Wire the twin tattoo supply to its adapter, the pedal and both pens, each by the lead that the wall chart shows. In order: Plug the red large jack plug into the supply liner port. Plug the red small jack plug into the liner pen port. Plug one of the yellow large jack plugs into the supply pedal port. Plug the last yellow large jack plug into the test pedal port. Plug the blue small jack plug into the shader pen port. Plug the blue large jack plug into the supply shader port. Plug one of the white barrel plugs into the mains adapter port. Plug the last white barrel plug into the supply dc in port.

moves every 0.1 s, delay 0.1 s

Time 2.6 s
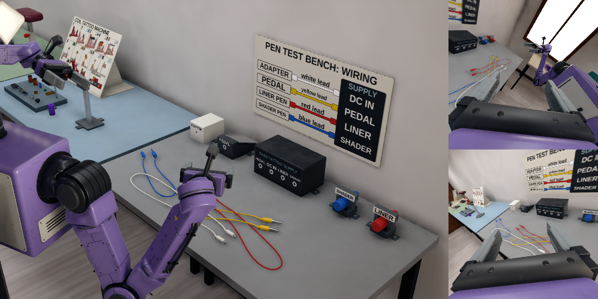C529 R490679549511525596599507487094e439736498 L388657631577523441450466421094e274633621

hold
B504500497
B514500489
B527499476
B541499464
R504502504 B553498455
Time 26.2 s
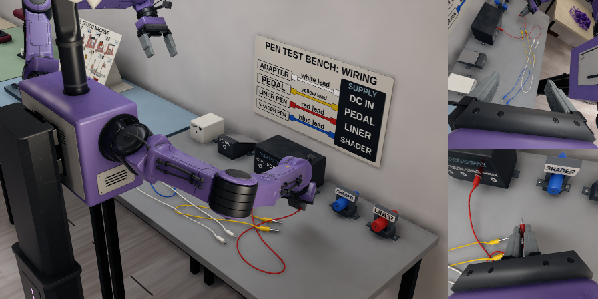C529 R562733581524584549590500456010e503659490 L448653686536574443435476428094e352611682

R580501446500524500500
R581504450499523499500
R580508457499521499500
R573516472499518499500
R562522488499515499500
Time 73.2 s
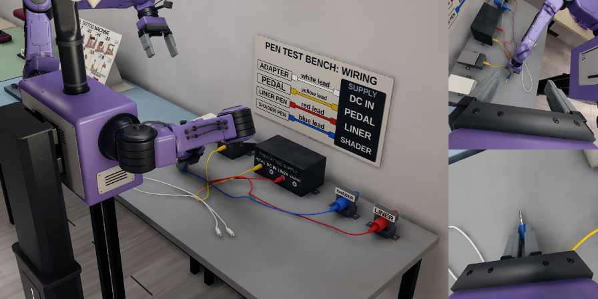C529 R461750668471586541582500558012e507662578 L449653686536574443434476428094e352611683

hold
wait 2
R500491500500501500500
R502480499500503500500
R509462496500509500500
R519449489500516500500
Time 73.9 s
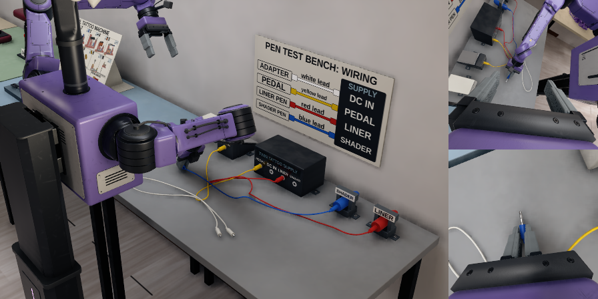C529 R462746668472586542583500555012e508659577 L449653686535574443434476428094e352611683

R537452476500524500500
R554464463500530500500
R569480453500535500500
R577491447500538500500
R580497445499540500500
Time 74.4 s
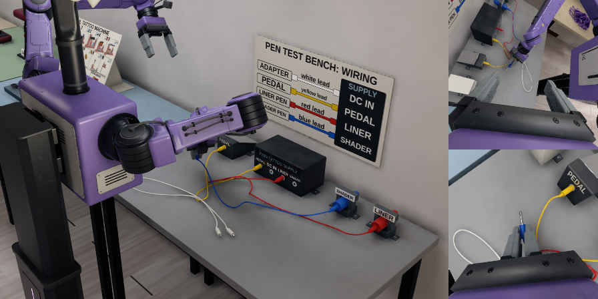C529 R481733656489586550597500522012e515646560 L449653686536574443434476428094e352611683

R581499443499541500500
R581500443500541500500
R581500442500542500500
R582501441500541500500
R582502441499541500500
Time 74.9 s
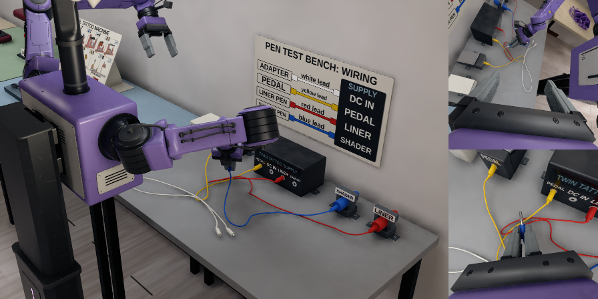C529 R510733636514586549596500471012e519645537 L449653686536574443434476428094e352611683

R583504443499539500500
R582508448499537500500
R576516464499532499500
R566524481499526499500
R550526496499517499500
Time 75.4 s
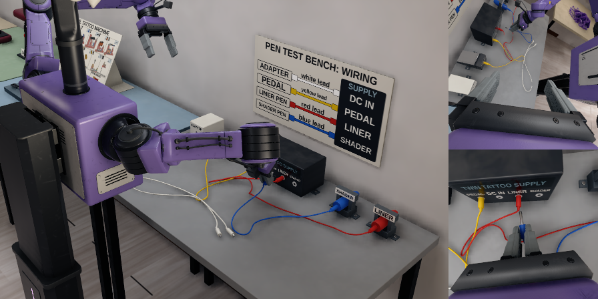C529 R537735620532586539576501435012e519647525 L449653686536574443434476428094e352611683

R533523505
R519515506
R509508504500502500500
hold
R501501500
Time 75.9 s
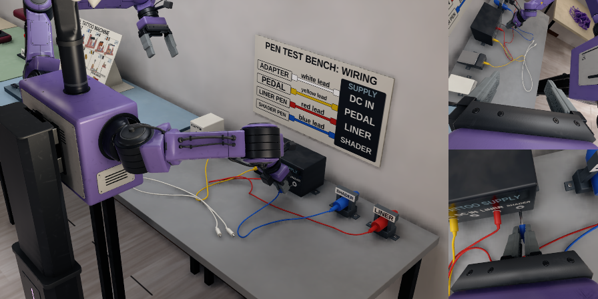C529 R548742620537586534568500427012e520651530 L449653686536574443434476428094e352611683

hold
hold
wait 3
R500500501
R501499502
R503499503
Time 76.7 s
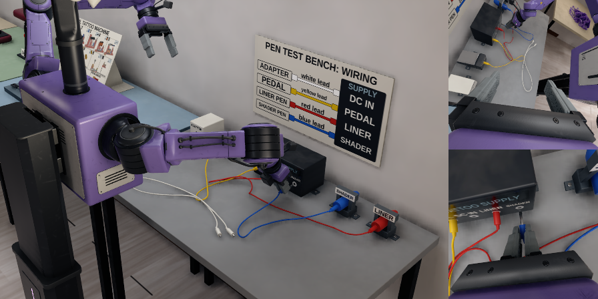C529 R548742621537586534568500427012e520651531 L449653686535574443434476428094e352611683

R505499504
R506500505
R506500505
R506500506
R506500506
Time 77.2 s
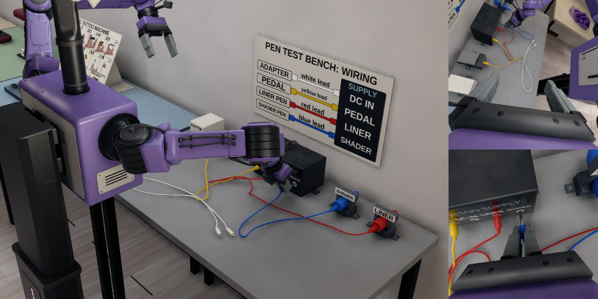C529 R549742622537586534568500427012e520651532 L449653686535574443434476428094e352611683

R507500506
R506500506
R506500506
R507500506
R508500507
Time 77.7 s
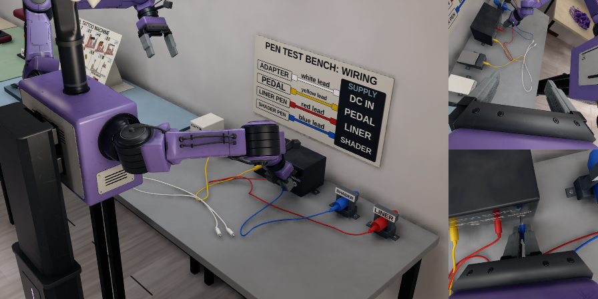C529 R551742624537587534568500426012e520651535 L448653686536574443434476428094e352611683

R508500508
R508500507
R508500508
R510500509
R511500510
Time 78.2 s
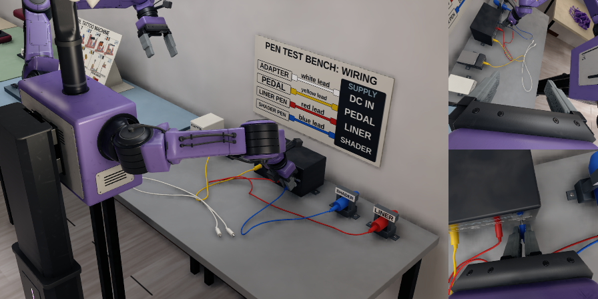C529 R553742625536587533568500426012e520651537 L448653685536574443434477428094e352611683

R512500511
R512500510
R509500508
hold
hold
